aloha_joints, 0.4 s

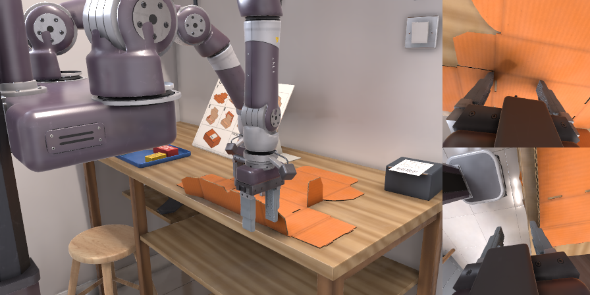R joints -5 35 55 91 -7 -1 -79, 334 -166 52, -1 0 -100, 100 3 -1, 58. L joints -15 76 15 59 0 30 16, 520 64 15, 0 0 -100, 1 -100 0, 94. Torso joints 850. Base. Camera -214 -734 428, 60 76 -26, 78 -63 -3
[-0.265, 1.321, 0.264, 1.037, -0.003, 0.519, 0.281, 1.00, -0.084, 0.619, 0.963, 1.589, -0.126, -0.019, -1.386, 0.62, 0.850, 0.000, 0.000, 0.000]

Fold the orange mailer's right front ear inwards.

[-0.270, 1.352, 0.258, 1.014, -0.032, 0.528, 0.308, 1.00, -0.092, 0.740, 0.792, 1.501, 0.027, 0.118, -1.530, 0.62, 0.849, 0.000, 0.000, 0.000]
